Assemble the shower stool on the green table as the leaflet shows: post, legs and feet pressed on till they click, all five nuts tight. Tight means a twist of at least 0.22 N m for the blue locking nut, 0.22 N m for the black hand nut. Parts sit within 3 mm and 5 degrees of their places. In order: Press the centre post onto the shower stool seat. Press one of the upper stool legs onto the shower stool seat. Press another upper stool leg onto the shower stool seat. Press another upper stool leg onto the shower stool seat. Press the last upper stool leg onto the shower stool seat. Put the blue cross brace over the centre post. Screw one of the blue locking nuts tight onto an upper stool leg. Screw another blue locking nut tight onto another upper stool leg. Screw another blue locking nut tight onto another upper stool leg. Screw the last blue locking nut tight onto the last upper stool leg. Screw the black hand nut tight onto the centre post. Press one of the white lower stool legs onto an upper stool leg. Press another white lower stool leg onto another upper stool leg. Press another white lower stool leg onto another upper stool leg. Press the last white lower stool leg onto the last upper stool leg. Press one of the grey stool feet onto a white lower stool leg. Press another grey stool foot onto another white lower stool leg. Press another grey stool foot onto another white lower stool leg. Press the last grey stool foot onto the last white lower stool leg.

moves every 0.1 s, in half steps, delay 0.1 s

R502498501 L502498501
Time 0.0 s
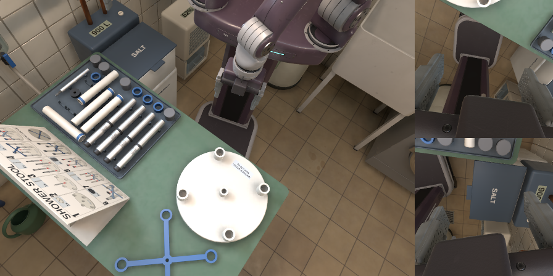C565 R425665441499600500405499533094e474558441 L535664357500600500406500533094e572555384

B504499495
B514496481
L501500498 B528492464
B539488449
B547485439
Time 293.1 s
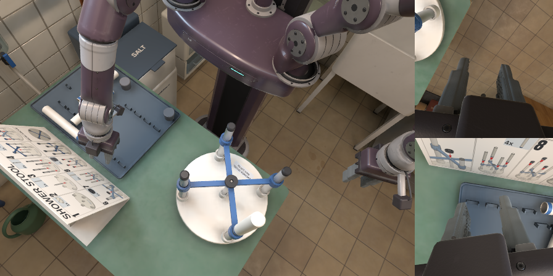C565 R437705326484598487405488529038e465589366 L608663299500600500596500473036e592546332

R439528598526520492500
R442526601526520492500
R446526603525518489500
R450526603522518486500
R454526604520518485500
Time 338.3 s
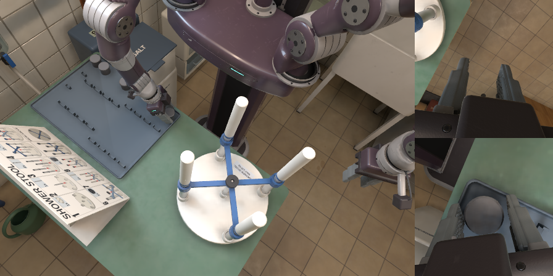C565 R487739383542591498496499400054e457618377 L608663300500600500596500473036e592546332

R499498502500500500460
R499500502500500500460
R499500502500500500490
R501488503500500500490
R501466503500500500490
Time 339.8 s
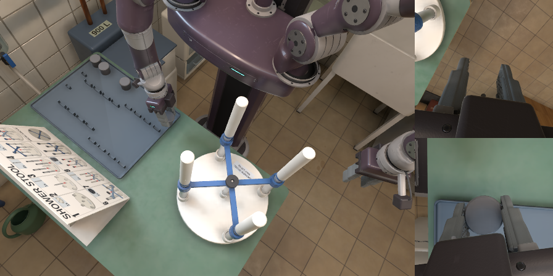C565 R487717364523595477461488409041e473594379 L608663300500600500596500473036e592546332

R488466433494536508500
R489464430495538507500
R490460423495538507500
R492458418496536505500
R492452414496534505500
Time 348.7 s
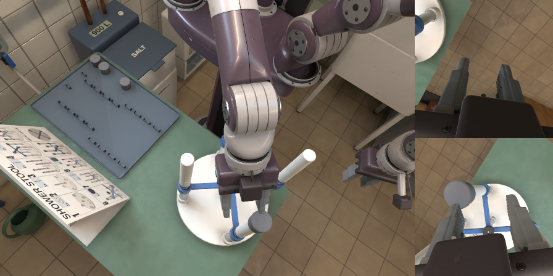C565 R529632274513590459401509488054e508568365 L608663300500600500596500473036e591546332

R409528532509536484500
R411542533508536486500
R412552536509536489500
R414558536509536489500
R419562539509536489500
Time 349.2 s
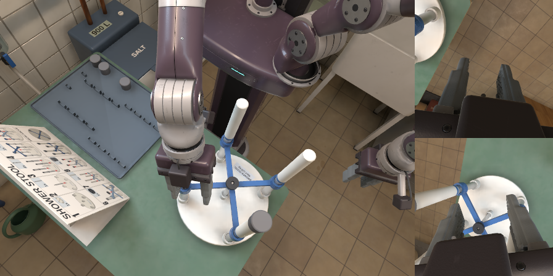C565 R505641282514591462405523521054e496564369 L608663299500600500596500473036e592546332

R426568539510536491500
R429572541510538493500
R433574543508538492500
R438574547510538493500
R441578550509538495500
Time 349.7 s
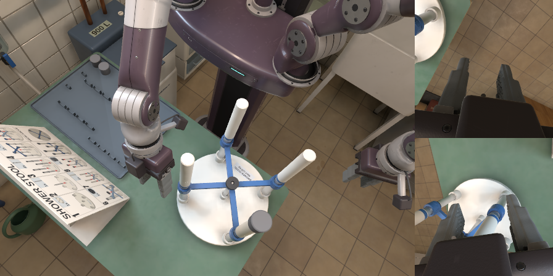C565 R485659291510593465420529553054e488567369 L608663299500600500596500473036e592546332

R444578552508538497500
R446578557508538497500
R448578562510538498500
R449580567510538498500
R451576572509536500500
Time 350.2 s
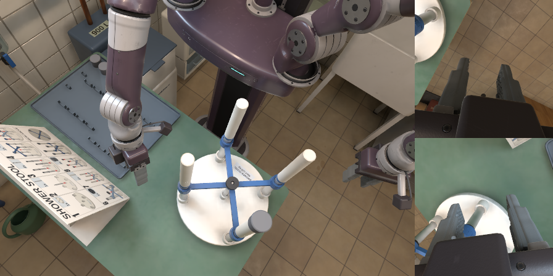C565 R469683307503596472448526582054e480575367 L608663300500600500596500473036e592546332

R453574578509536500500
R457568584508536501500
R459564587508536501500
R461562592508536501500
R464556596508538501500
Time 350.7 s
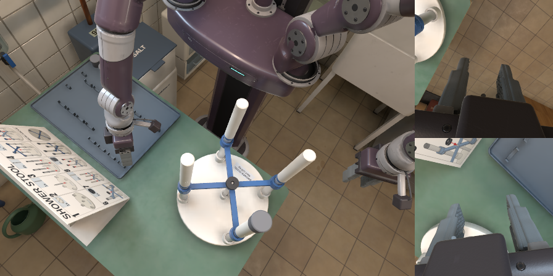C565 R457702327495598480479519596054e472583368 L608663300500600500596500473036e592546332

R468552602508538501500
R473548602508538501500
R478542604509538504500
R481536603511538505500
R484528600510538507500
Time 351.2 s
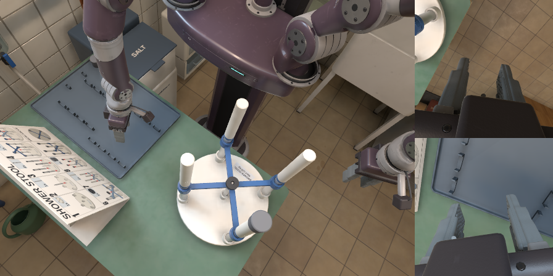C565 R449715353489599490513511598054e462589368 L608663299500600500596500473036e592546332

R488524597512536507500
R490520598511536509500
R489516595513536510500
R489514594515536511500
R490512592515536511500
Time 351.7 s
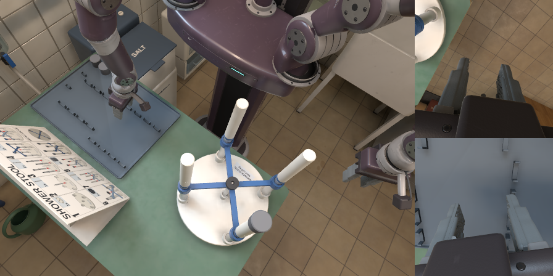C565 R446721378482598505545504589054e455595371 L608663300500600500596500473036e592546332

R491512590515536511500
R492512588515534511500
R493514584514534513500
R493516580514534513500
R493518571512532512500
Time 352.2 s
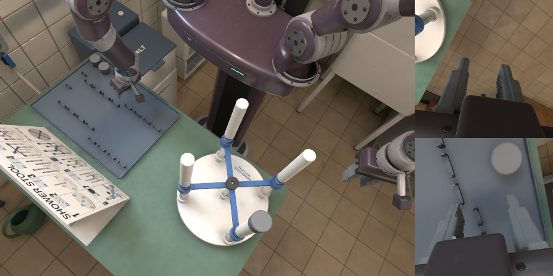C565 R444725401477594524571499570054e447602376 L608663300500600500596500473036e592546332

R493516556509526509500
R496514540508518508500
R496510529504514506500
R498506519503508503500
R500502509501504503500
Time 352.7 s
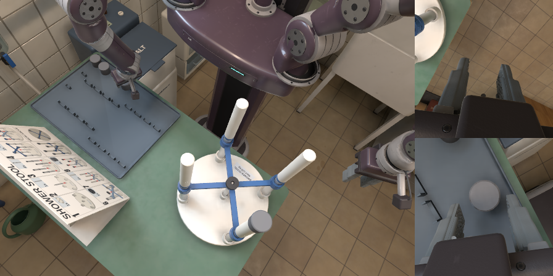C565 R442729413477591535584500555054e442610381 L608663300500600500596500473036e592546332

hold
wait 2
R499500502
hold
R499502502
R500502500
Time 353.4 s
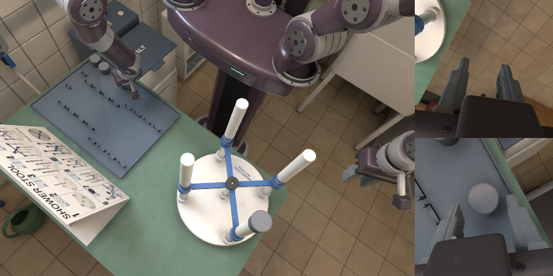C565 R442729413476591535584501554054e442610381 L608663300500600500596500473036e592546332

hold
hold
hold
R497510507
R493524512
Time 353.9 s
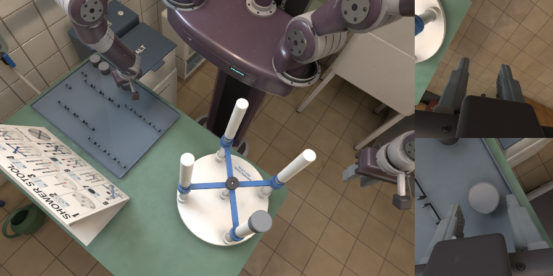C565 R442730413476591535584501554054e442611381 L608663300500600500596500473036e592546332

R492532514
R491536516
R494530515
R495520511
R498510505
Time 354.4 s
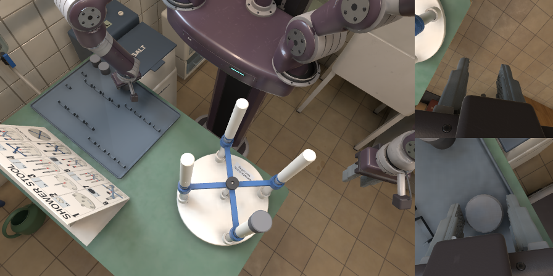C565 R440738416476590536584501554054e439619385 L608663300500600500596500473036e592546332

hold
hold
hold
hold
R499500502500500500460
R499500502500500500460
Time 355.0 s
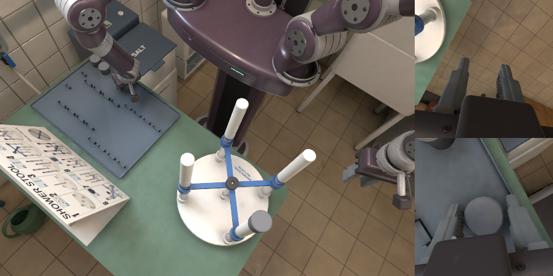C565 R440739417476590535584501554052e439620386 L608663300500600500596500473036e592546332

R501498503500500500460
R501498503500500500490
R499496502500500500490
R500478500500500500490
R502454501
R503440499499494497500
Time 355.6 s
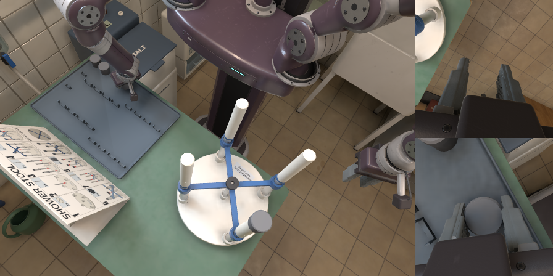C565 R440736417476590535584501554042e439618385 L608663300500600500596500473036e592546332

R505434493500486496500
R512424477498468490500
R520414461496450485500e523406482 Le499500502
R529410449495440482500
R534410443495436481500
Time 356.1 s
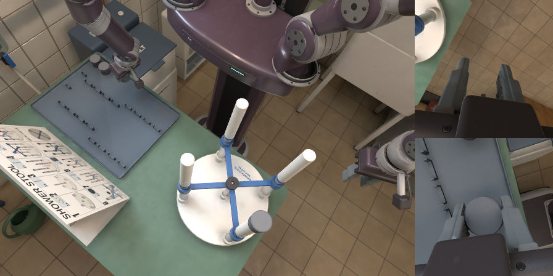C565 R443716410475593526565496576042e442598384 L608663300500600500596500473036e592546332

R537412436493436482500
R541418433493436482500
R545422432493438482500
R549424430490438483500
R553428425489440484500
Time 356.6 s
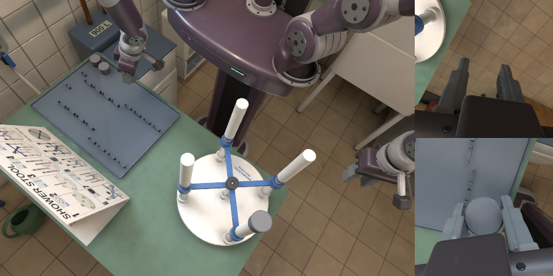C565 R454694392480598507513495599042e458571381 L608663300500600500596500473036e592546332

R555432426489442486500
R559432426490444487500
R561432426490446487500
R563434427490446489500
R565434428489446491500
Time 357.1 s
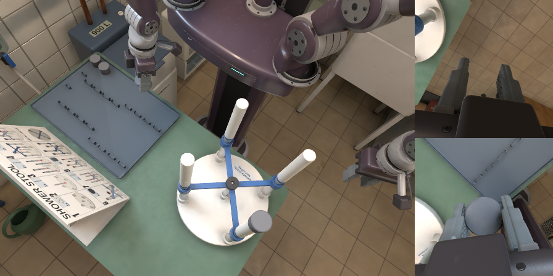C565 R469676373491599491463505593042e477552386 L608663300500600500596500473036e592546332

R568432430489448491500
R570428430491448491500e550470555
R574428432490446493500e545474551
R577430435489446495500e537480540
R578434436489446495500e531484529
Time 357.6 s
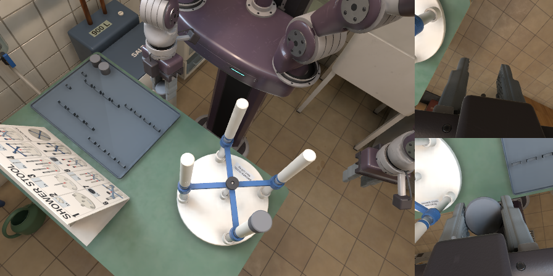C565 R488659355502598481424514564042e491542398 L608663300500600500596500473036e591546332

R579436439488446497500e526488520
R583438440486446496500e522492514
R587440442486446496500e519494506
R589444443486446496500e519498497
R590446444485444495500e520502489
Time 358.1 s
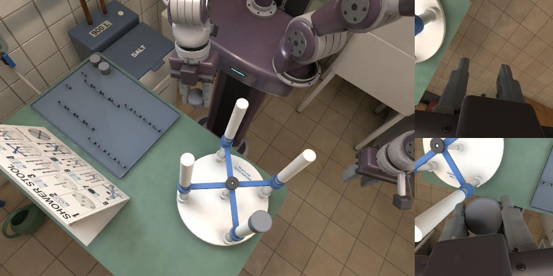C565 R510643339514596475404519520042e498539402 L608663300500600500596500473036e591546332

R592450444484444497500e520504485
R593452447484444497500e523508477
R597456449484444497500e526510472
R600460452483444499500e528514466
R602466453484444502500e533520460
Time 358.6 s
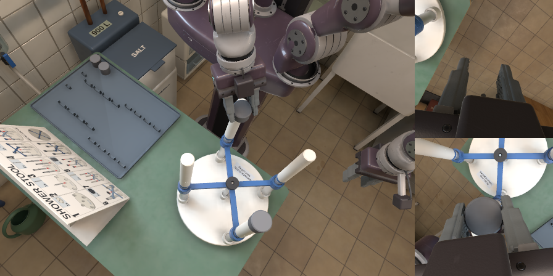C565 R534631324528592473407519468042e503540398 L608663300500600500596500473036e591546332

R603474456484442502500
R606484457484438502500
R605498459483438504500
R595514463483440504500
R582526468485444504500
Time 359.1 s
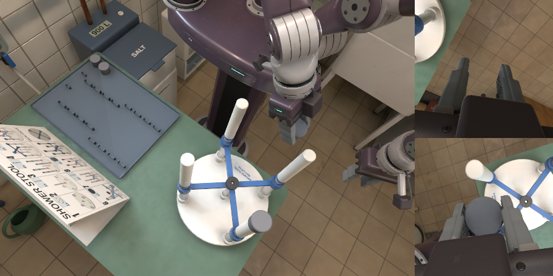C565 R561628313536591479437507423042e513548385 L608663300500600500596500473036e591546332

R560530478488456503500
R539526486492470503500
R518514495496484500500
hold
R498498504498500499500
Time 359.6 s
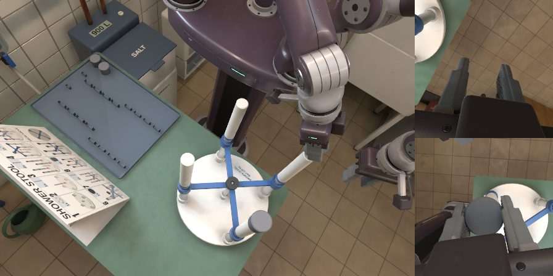C565 R573634308539591484461500408042e521558376 L608663299500600500596500473036e591546333

hold
hold
hold
hold
R499498502
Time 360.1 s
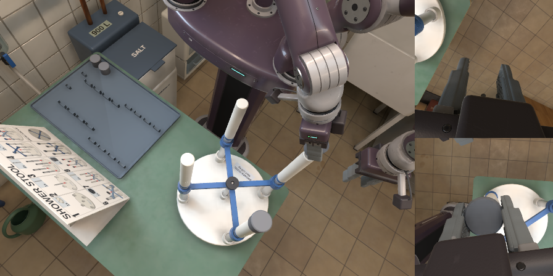C565 R573634308539590483461499408042e521557376 L608663300500600500596500473036e591546332

R499496502
hold
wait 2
R500502500
R500508496
R500512496
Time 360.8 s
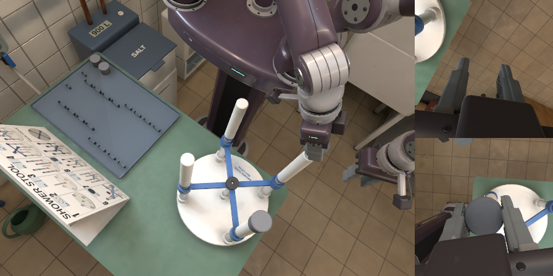C565 R573634308539590483461499408042e521558376 L608663300500600500596500473036e591546333

R499516497
R497520501
R497524503
R498530504
R498532504
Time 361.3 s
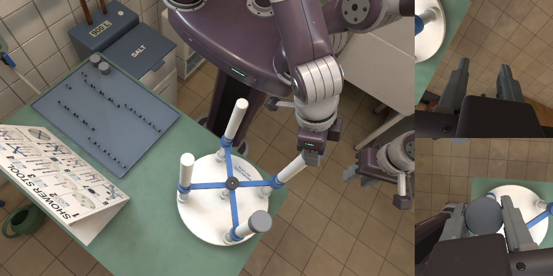C565 R573638306539590483461499408042e522560374 L608663300500600500596500473036e591546333

R498526504
R499520502501500503500
R498522504
R498528504
R497528503503500503500
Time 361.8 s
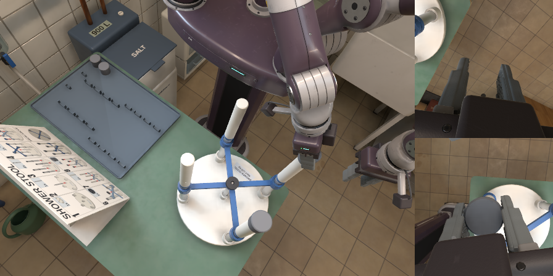C565 R573644306539590483461499408042e523562372 L608663300500600500596500473036e591546332

hold
hold
hold
R498514504502500501500
R498502504500500500500
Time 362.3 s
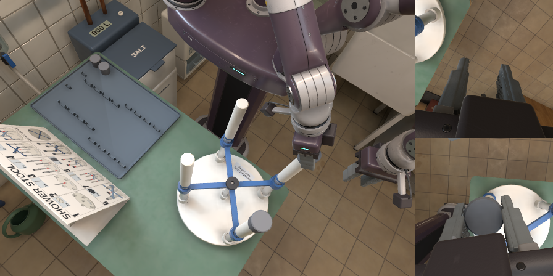C565 R573644306539590483461499408042e523563372 L609663300500600500596500473036e592546332

R499492502
R498486504501500498500
R498484504
hold
hold
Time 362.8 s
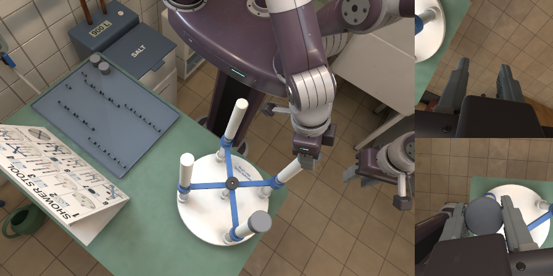C565 R573644306539590483461499408042e523562373 L608663299500600500596500473036e591546333

hold
hold
hold
R500498504
R500504504
R498504505
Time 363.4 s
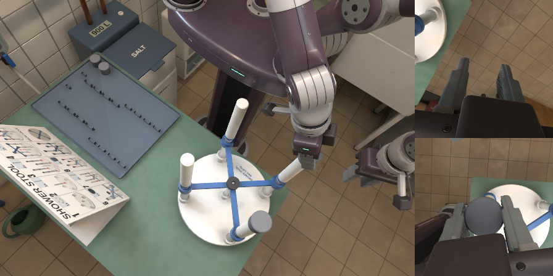C565 R573643306540590483461500408042e522562373 L608663299500600500596500473036e591546333

hold
hold
hold
R494500504500500500512
hold
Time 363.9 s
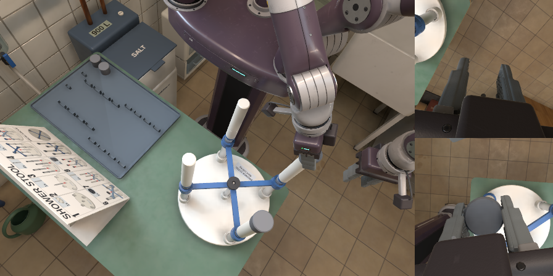C565 R574644306540590483461499408042e523562373 L609663300500600500596500473036e591546333

hold
hold
R498490504
R498464504
R485446509503508499500
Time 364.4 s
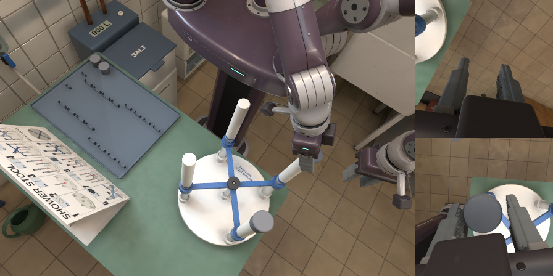C565 R573643306540590483461499408054e523562373 L608663300500600500596500473036e591546332

R460442515508524497500
R431450527512542497500
R408466536517554496500
R396484542519558497500
R391500544521558498500
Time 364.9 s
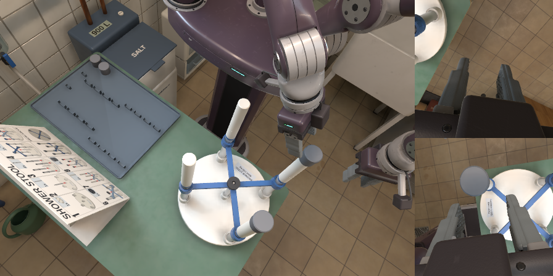C565 R561631311537590479438507422054e515551382 L608663300500600500596500473036e591546333

R391514544520556500500
R395526545519554502500
R398534549519552502500
R399538551516552503500
R400542554515552505500
